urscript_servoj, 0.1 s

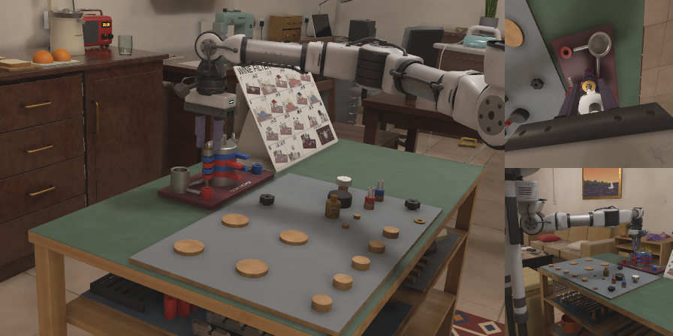R joints 29 92 -89 60 -88 92 -69, 897 9 122, 0 0 -100, 98 17 0, 34. Torso joints 595. Base. Camera -31 969 497, 61 -73 -31, -76 -65 6
servoj([0.5141, 1.6141, -1.5564, 1.0558, -1.5440, 1.6039, -1.2033])
rq_move(176)
set_torso([0.595])
set_base([0.000, 0.000, 0.0000])

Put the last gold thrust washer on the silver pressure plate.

servoj([0.5137, 1.6222, -1.5519, 1.0545, -1.5392, 1.6119, -1.2037])
set_base([0.000, 0.000, -0.0001])
